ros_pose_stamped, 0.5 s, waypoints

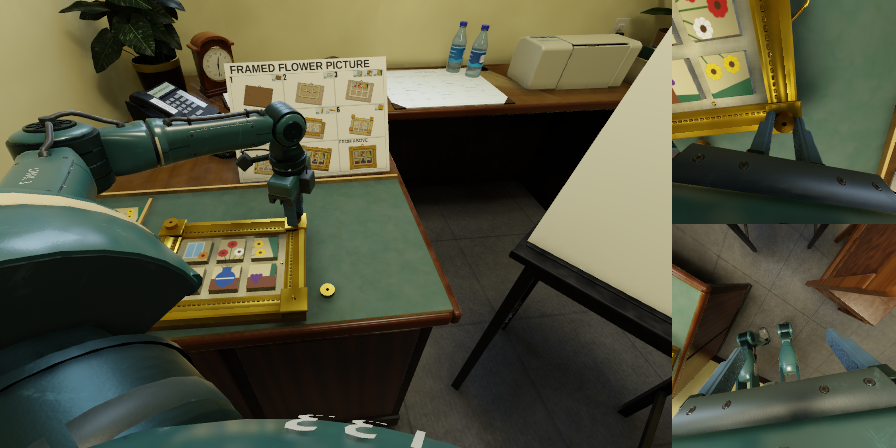R 373 -185 1047, 0 0 -100, 0 -100 0, 110. L 454 433 816, 1 0 -100, 93 37 1, 26. Base. Head 37 43. Camera 96 50 1274, 58 44 -68, 61 -80 0
right_pose: {position: {x: 0.3734, y: -0.1847, z: 1.0469}, orientation: {x: -1.000, y: 0.000, z: 0.000, w: 0.000}}
right_gripper: {position: 0.1100}
left_pose: {position: {x: 0.4544, y: 0.4331, z: 0.8159}, orientation: {x: 0.562, y: 0.827, z: 0.001, w: 0.003}}
left_gripper: {position: 0.0259}
base: {forward: 0.0000, left: 0.0000, turn_left: 0.000}
head: {pan: 0.650, tilt: 0.750}

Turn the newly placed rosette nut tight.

right_pose: {position: {x: 0.3732, y: -0.1847, z: 1.0470}, orientation: {x: -1.000, y: 0.000, z: 0.000, w: 0.000}}
left_pose: {position: {x: 0.4533, y: 0.4325, z: 0.8159}, orientation: {x: 0.917, y: 0.400, z: 0.003, w: 0.003}}
left_gripper: {position: 0.0000}
base: {forward: -0.0001, left: -0.0001, turn_left: 0.000}
head: {pan: 0.648, tilt: 0.750}
